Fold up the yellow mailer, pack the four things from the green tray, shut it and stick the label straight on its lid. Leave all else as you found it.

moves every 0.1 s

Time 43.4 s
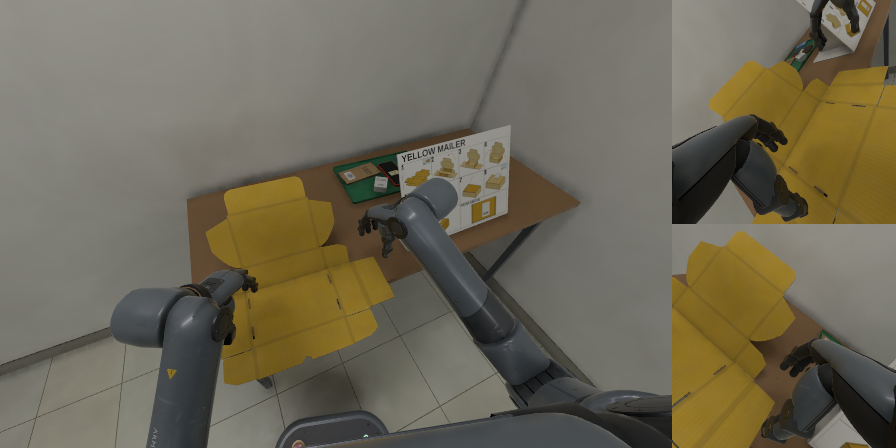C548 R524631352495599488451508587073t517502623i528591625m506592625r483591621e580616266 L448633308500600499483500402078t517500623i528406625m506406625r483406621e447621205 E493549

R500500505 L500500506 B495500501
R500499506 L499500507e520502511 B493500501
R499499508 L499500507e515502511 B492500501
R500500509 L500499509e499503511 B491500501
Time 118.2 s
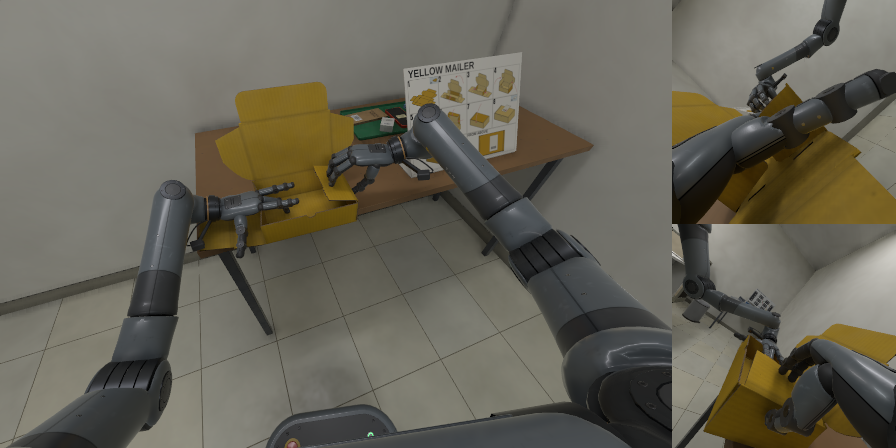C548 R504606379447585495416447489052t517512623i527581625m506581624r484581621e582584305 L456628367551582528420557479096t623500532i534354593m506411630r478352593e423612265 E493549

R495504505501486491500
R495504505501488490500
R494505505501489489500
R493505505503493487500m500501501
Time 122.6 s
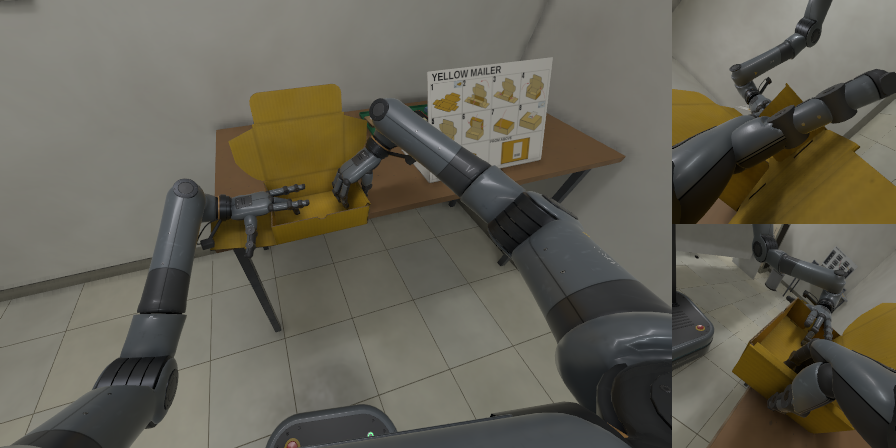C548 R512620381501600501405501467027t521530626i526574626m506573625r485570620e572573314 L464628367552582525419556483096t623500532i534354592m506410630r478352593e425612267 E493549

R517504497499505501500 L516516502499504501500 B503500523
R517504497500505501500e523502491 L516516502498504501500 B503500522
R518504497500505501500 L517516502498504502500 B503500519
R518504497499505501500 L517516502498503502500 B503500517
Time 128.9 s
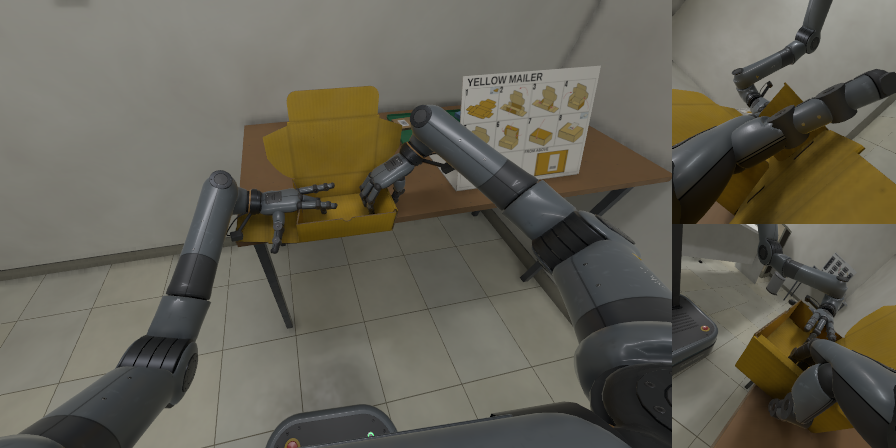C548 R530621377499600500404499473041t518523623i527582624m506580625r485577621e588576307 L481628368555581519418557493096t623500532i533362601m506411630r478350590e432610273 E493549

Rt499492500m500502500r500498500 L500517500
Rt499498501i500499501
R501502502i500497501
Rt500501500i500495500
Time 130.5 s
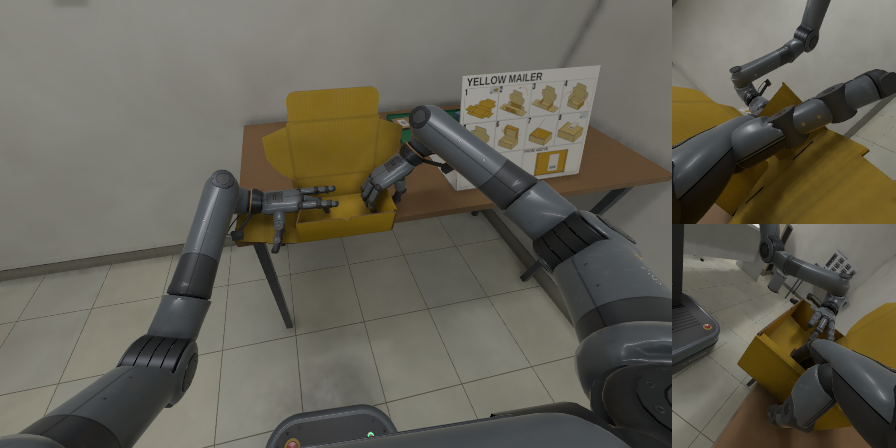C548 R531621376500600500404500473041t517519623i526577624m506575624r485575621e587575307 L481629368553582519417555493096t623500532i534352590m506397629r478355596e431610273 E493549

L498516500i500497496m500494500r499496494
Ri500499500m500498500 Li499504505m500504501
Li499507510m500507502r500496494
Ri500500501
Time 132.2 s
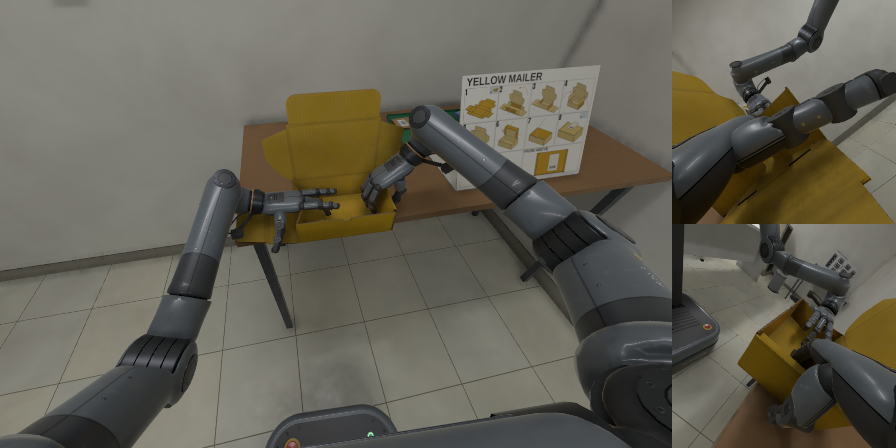C548 R531621376500600500404500473040t517519623i526576625m506574625r485575621e587575307 L482629366553584512417554488096t623500532i533356595m506401629r478357599e431610273 E493549

Ri500498499m500500499 Li500499499m500505500r500502502
Li500501502r499495494
Ri500497499
Ri500497500
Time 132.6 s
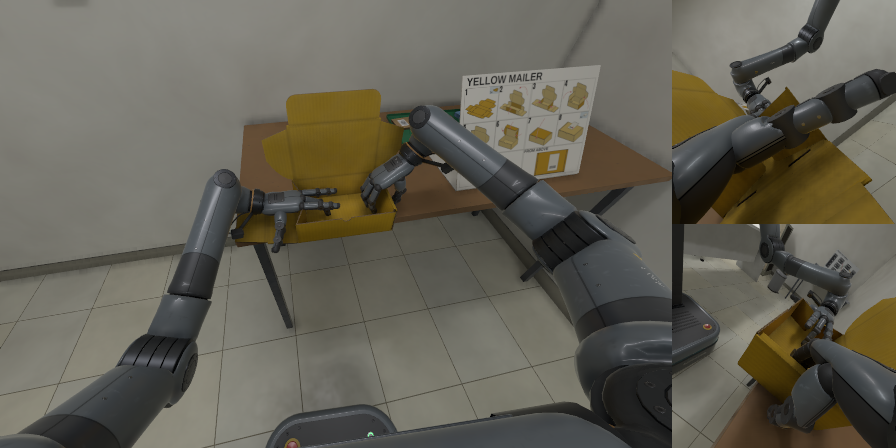C548 R531622376500600500404500473040t517519623i526575624m506574624r485575621e587575307 L482629366553584512417554488096t623500532i533356595m506402629r478354595e431610273 E493549

Rm500500501
hold
Rt501510500i500501500m500492501r501491501
Rt503518500i500496500m500488498r501487498
Rt503518500i499493501m500487497r501487497
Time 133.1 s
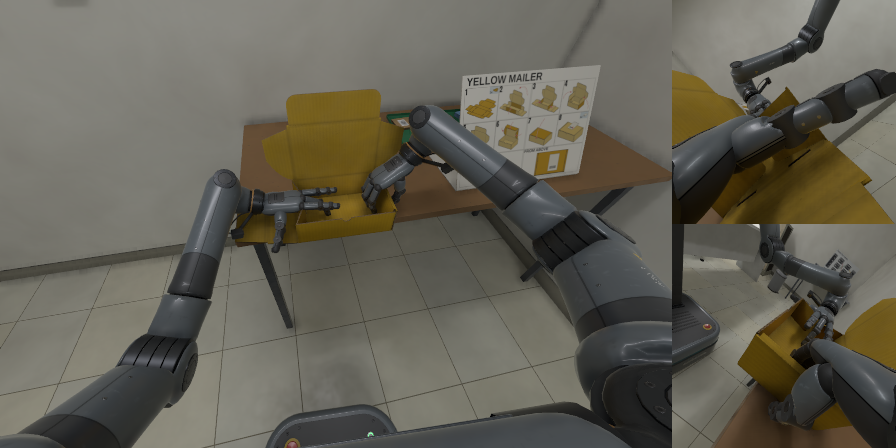C548 R531622376500600500404500473030t518526624i526575625m506570625r486568621e587575307 L482629366553584512417554488096t623500532i533356596m506402629r478353594e431610274 E493549

Rt503516499m500486494r501486496
Rm500486494r501487495
Rt502510498m500487493r501488495
Rt502514496m500488494r501488494
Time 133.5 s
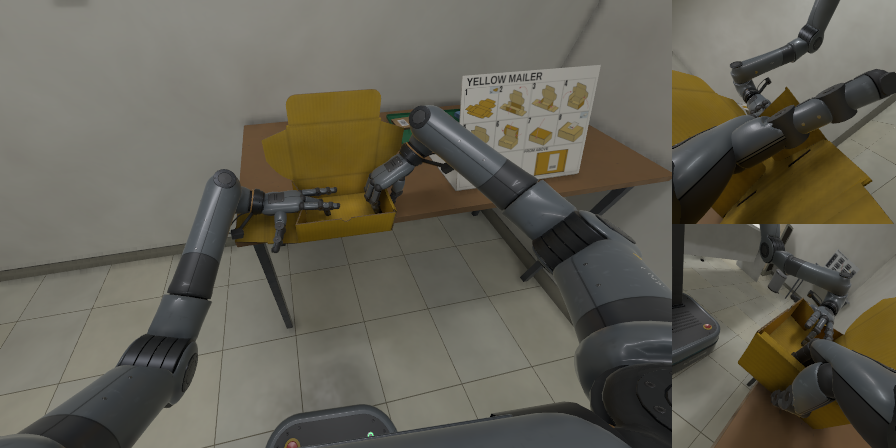C548 R531622376500600500404500473009t520537624i525568626m506557620r487555617e587575307 L482629366553584512417554488096t623500532i533356596m506402629r478353594e431610273 E493549

Rt503519493m500489495r501488494
Rt503522492m500490497
Rt504523491r501489494
Rt504525490m500490497
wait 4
R498501502
hold
hold
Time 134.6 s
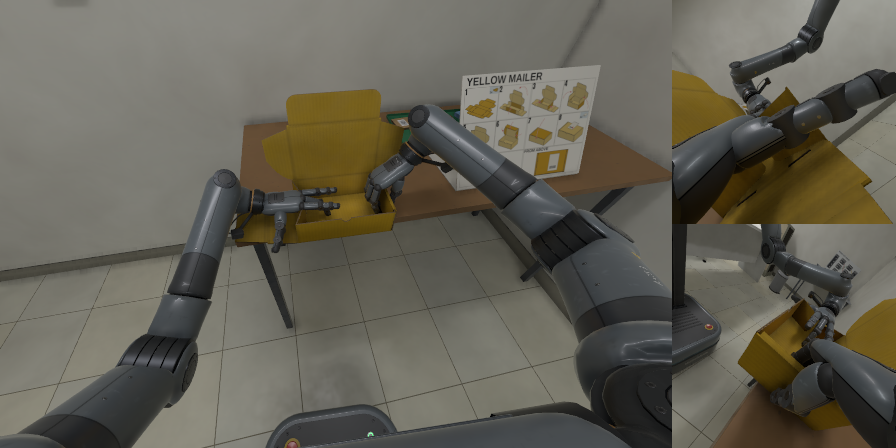C548 R531621376500600500404500472008t521538624i525568626m506556622r487554617e587575307 L482629366553584512417554488096t623500532i533356596m506402629r478353594e431610273 E493549

R500502502t496501499i499492499m500505503r499508504
Ri499491499
R501503502i499492499
R500503502499501501500i499494500
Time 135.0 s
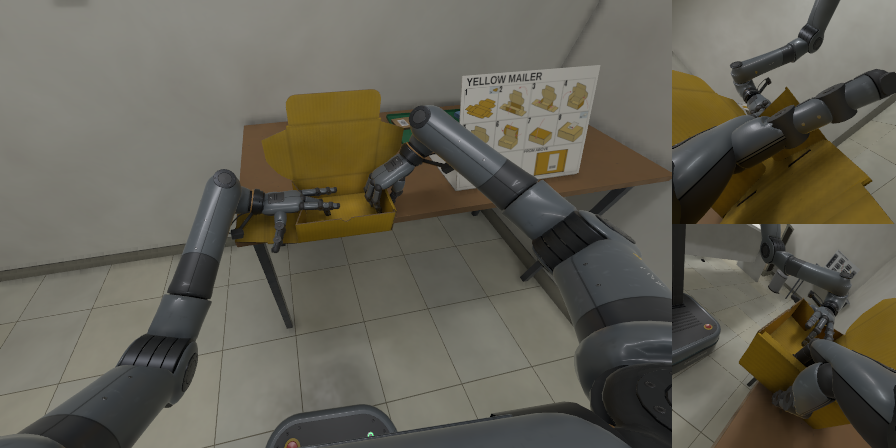C548 R531622377500600500404500473007t518537624i525561625m506561625r486561621e587575307 L482629366553584511417554488096t623500532i533356596m506402629r478353594e431610274 E493549

R501502502498500508500t501514495i499493497m500497498r500499500
R502501503496500515500t503527489i499486494m500493497r500497499
R502501503495500518500t505537480i498480490m500490495r500496499
R501501503495500518500t505534482m500490496r500496499
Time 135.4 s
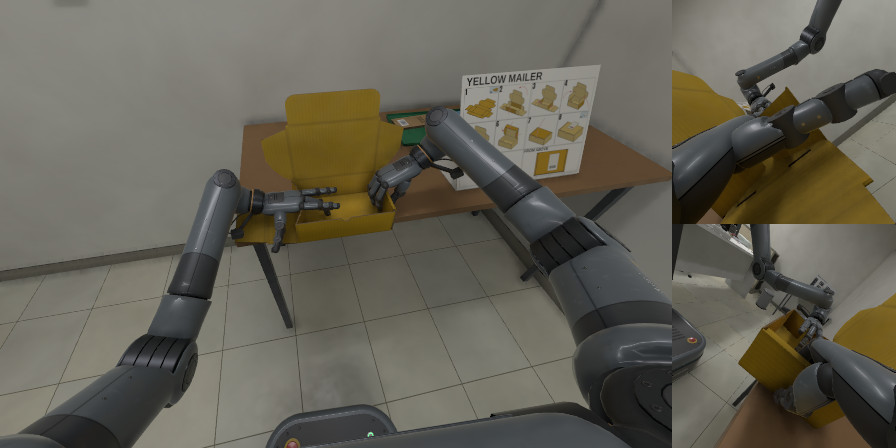C548 R531622377479598494406478474003t517541623i525561625m506560624r486560620e587578306 L482629366553584512417554488096t623500532i533356596m506402629r478353594e431610273 E493549

R501501502495500518500i498478491 Lm500499501r500499499
R501501502495500517500i498480491 Li500500499m500500502r500497496
R502503503496499513500m500493496 Li500498497m500501502r500496494
R503505503i499483493m500495497 Lm500502502r500496494
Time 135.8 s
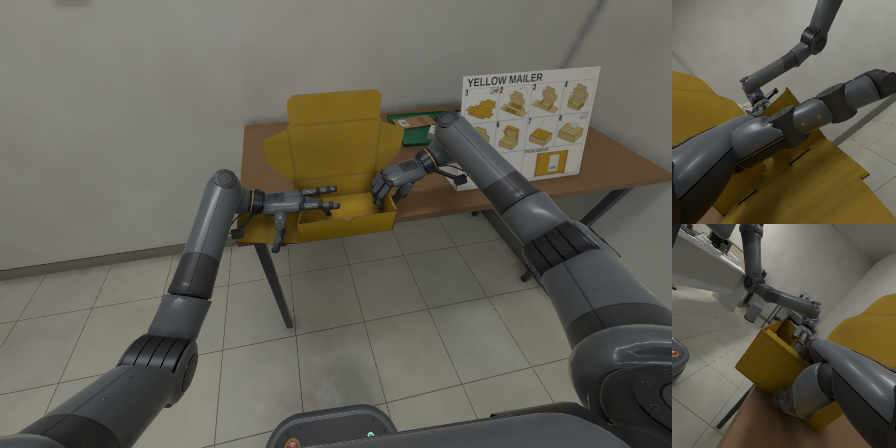C548 R532622377467594491409466476005t517536624i525558623m506557623r486557620e586580306 L482629366553584512417554488096t623500532i534355594m506401630r477350590e432610274 E493549

R503507502 Li500500499m500503501r500497494
R503509502 L498518500i500503503m500504500r500498496
R503509502497499509500t506537481i499483494m500494497
hold
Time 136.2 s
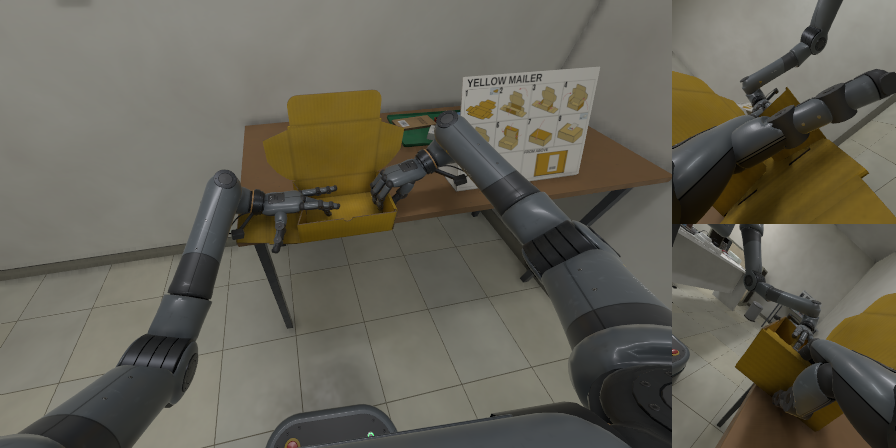C548 R532622378468594492409467476005t517537624i525559623m506557623r486558620e586580306 L482629366553584512417555488096t623500532i533357596m506401630r477350589e432610274 E493549

hold
hold
Rt503520493i499491498m500497499r500499500
R503509502t500499500i500499500m500499500r500499500
Ri500501500m500501500r500501500
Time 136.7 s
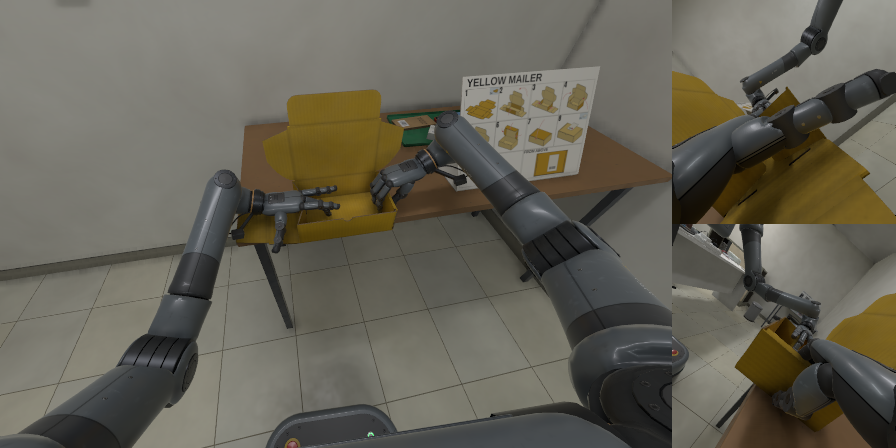C548 R532622377467594492409466476008t518535624i525562624m506558624r486558620e586580306 L482629366553584512417555488096t623500532i533358596m506401630r477350589e432610274 E493549

Rt500499500i500500499m500501500r500502500
Rt500499500i500500499m500502499r500502500
Rt500498500i500499499m500501499r500502499
Rt499492500i500503500m500504499r500505500
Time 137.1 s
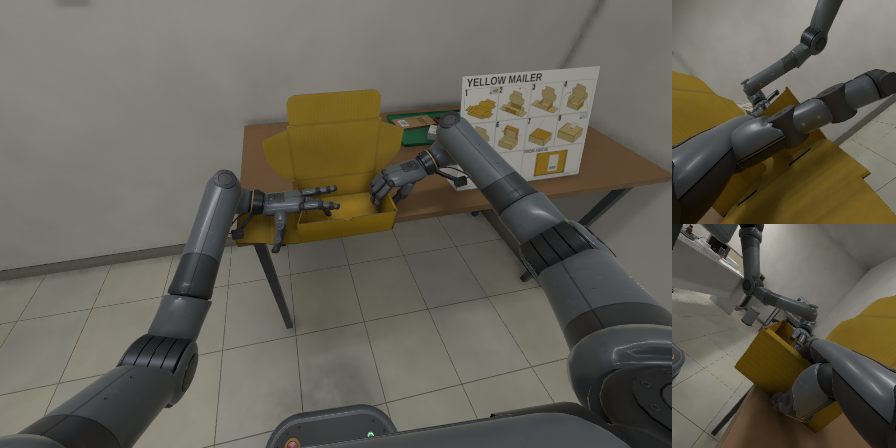C548 R531622377463593490411462476014t518534623i525566623m506563625r486563621e585580307 L482629366553584512417555488096t623500532i533358596m506401630r477350589e432610274 E493549

Rt499491500i500504501m500504499r500505500
R502509502t499490500i500504501r500505500 L496518499
Rt499494501i500503501r500502500
Rt500502501i500497500m500496500r500499500
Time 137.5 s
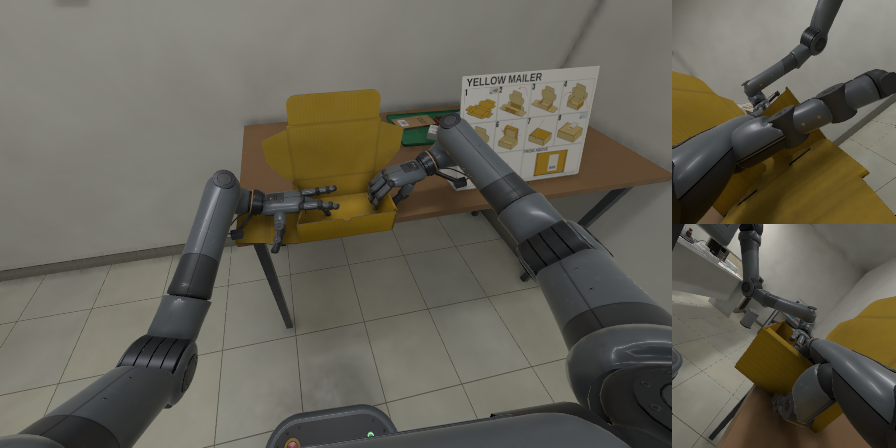C548 R531622377461592490412460476021t518533621i526573625m506568624r486568621e584580307 L482629366553584512417555488096t623500532i533358596m506401630r477350589e431610274 E493549

Rt501512498i499490498m500493498
Rt502522493i499482496m500489497r500497499
Rt502524490i499482495m500489496r500496499
Rt502520492i499489497m500493497
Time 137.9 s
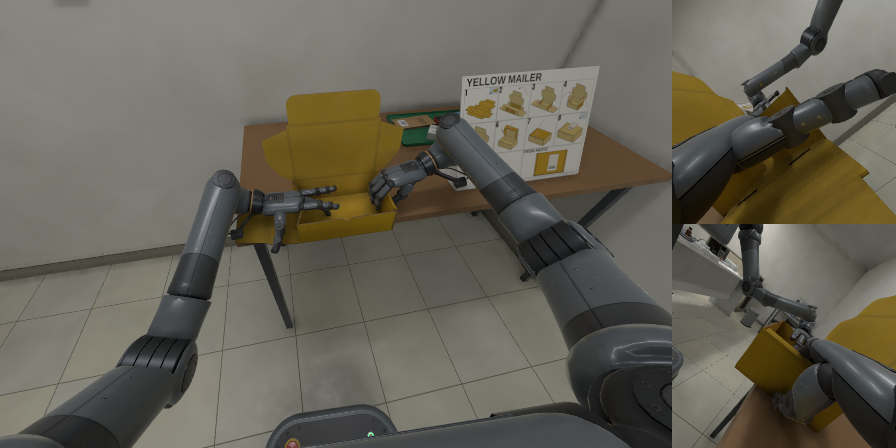C548 R531622377463592490411461476011t517535622i525564622m506562623r486564620e584580307 L482629366553584512417555488096t623500532i533358596m506401630r477350589e432610274 E493549

Rt502515495i500495499m500497499r500499500
Rt501511497i500499501m500501500
Rt501507498i500501501
Rt500504499i500501501m500501500
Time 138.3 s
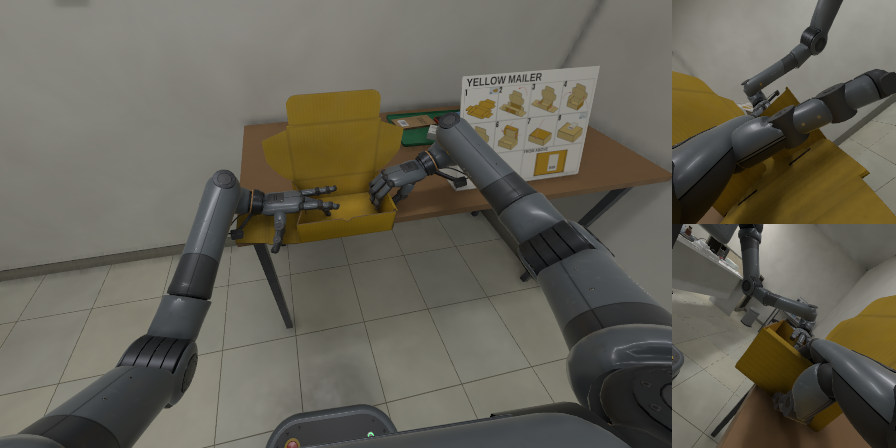C548 R531622377463592490411461476015t517535622i526568624m506564624r486564620e584580307 L482629366553584512417555488096t623500532i533358596m506401630r477350589e432610274 E493549

Rt500501500i500500501r500501501
Rt500500501i500499500
R501506501500499498500t501508498i499492499m500497499r500499500
R500502500501499491500t502520492i499484496m500493498r500496499
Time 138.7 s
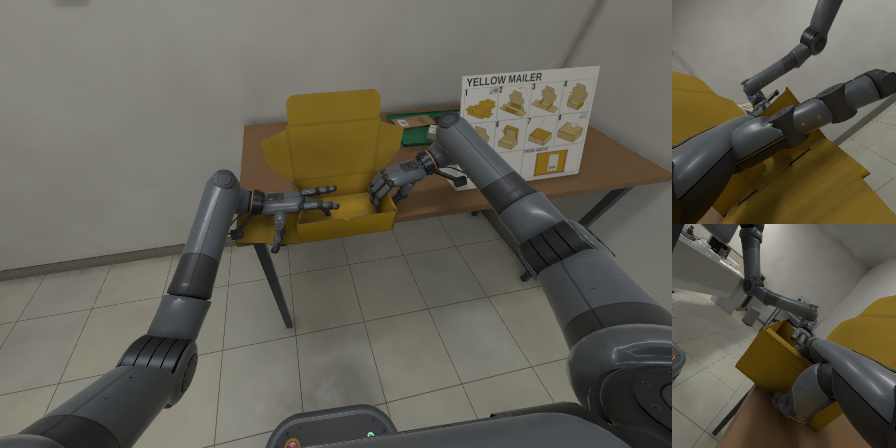C548 R531622377466593490410464475014t517536622i525568624m506565624r486565621e584580306 L482629366553584512417554488096t623500532i533358596m506401630r477350589e431610274 E493549

R499501499503500486500t504529486i498481494m500489496r500495498
R497500499504500484500t504528486i499486495
R496500500504499484500t505528486i499488496m500492497r500497499
R496501501504499484500
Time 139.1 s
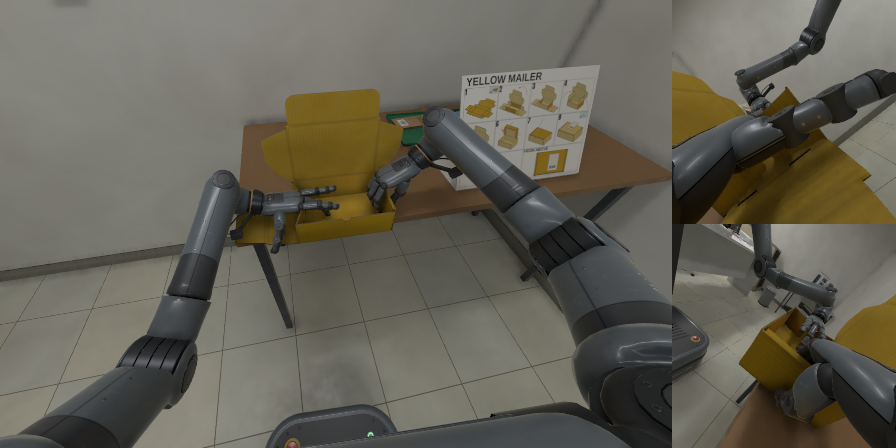C548 R531622376488599496404488473004t517540621i525561622m506560623r486560619e587578306 L481629365553584512417555488096t623500532i533358596m506401630r477350589e431610273 E493549

R496502501504500486500
R497502501503500490500t505528486i499487496m500491497
R498503501
R498503502500500498500
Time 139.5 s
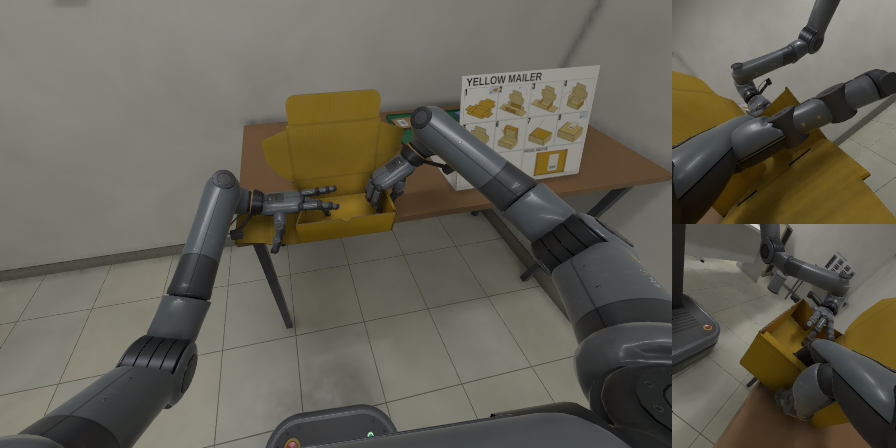C548 R531622376499600500404499473003t517540622i525561622m506559623r486559619e587577306 L481629366553584512417555488096t623500532i533358596m506401630r477350589e431610273 E493549

Rt505529485i499487496m500491497r500499500
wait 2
L497518500
hold
R499504502
hold
R500503502499499503500
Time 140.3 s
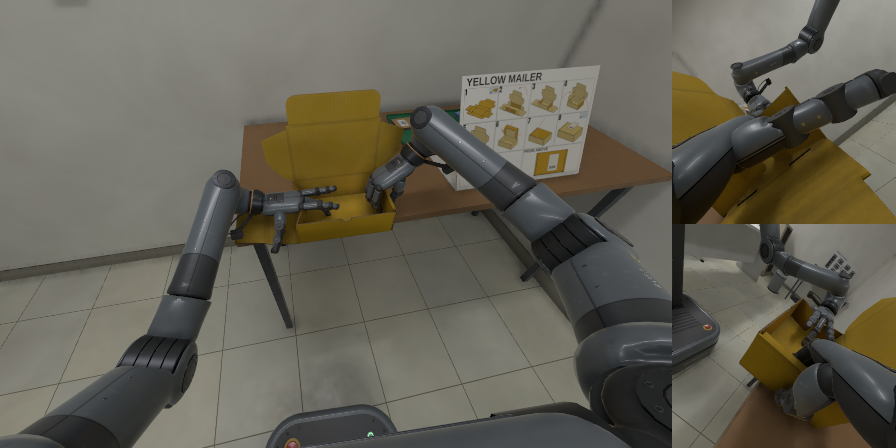C548 R531622376500600499404500473003t517540622i525560623m506559623r486559619e587576306 L482629366553584512417555488096t623500532i533358596m506401630r477350589e431610274 E493549

R501502502497500510500
R502502503495500516500
R502501503494500518500
R501501503495500517500t505531484i499486495m500489496r500499500
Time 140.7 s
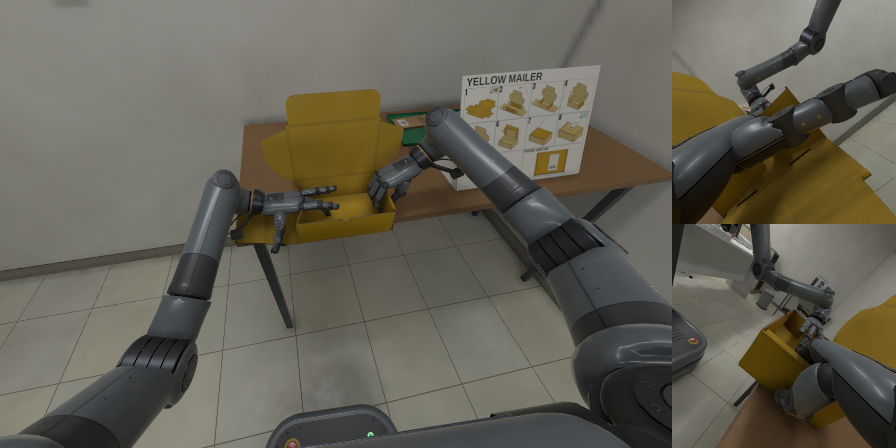C548 R532622376480598493406479474003t517541622i525561623m506560624r486560619e586579306 L482629366553584512417555489096t623500532i533358596m506402630r477350589e431610273 E493549

R501501502496500516500
R501502502497500513500 L497518499
R502504502
R502506502
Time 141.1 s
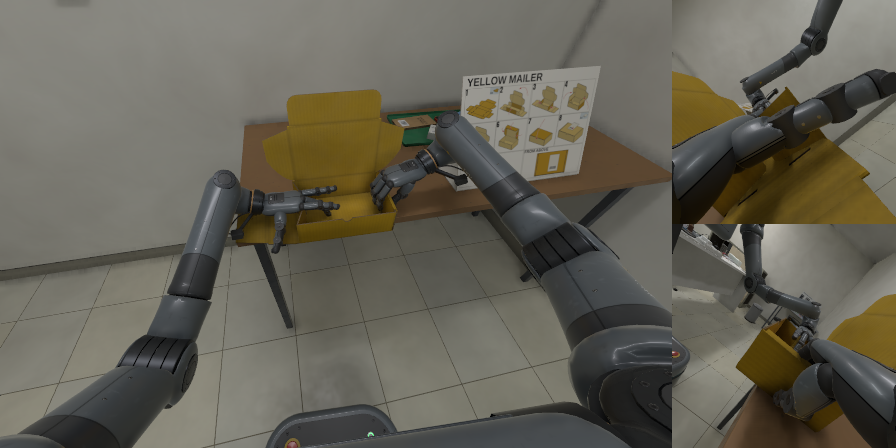C548 R532622377468594491409466475004t517538623i525560622m506557624r486559619e586581306 L482629366553584512417555488096t623500532i533358596m506401630r477350589e432610274 E493549

R502508502
R502510502
R502511502
hold
